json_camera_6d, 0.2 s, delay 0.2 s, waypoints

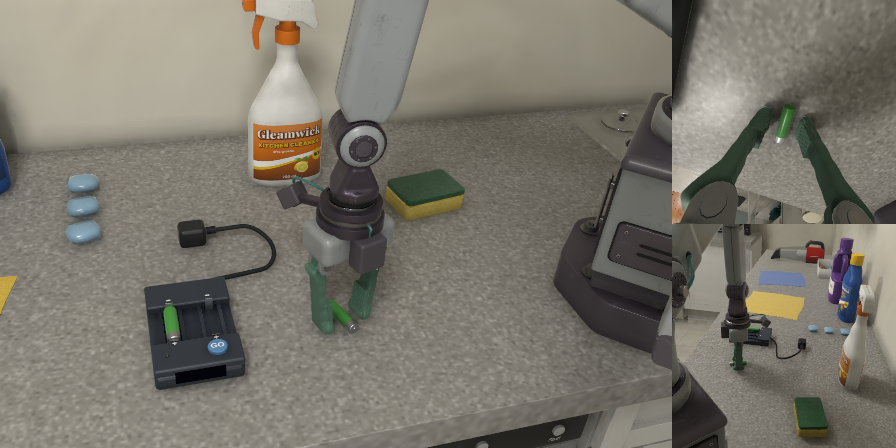R 7 96 805, -6 82 57, 83 -27 48, 32. Camera 547, 6 -83 -56
{"arm": {"position": [0.007, 0.096, 0.805], "rotation": [-0.550, -0.500, 0.669, 0.833, -0.271, 0.483], "gripper": 0.032}}

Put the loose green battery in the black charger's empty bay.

{"arm": {"position": [0.008, 0.096, 0.804], "rotation": [-0.558, -0.498, 0.664, 0.828, -0.275, 0.489], "gripper": 0.000}}
